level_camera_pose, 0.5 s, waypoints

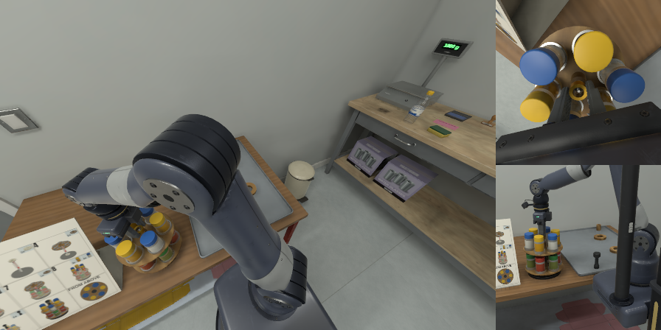R -351 523 225, 0 100 0, 3 0 100, 27. Base. Camera 708, 0 71 70, 100 0 0
R412631306500600500503500600027 B500500500

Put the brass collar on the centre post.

R412633306500600500504500600017
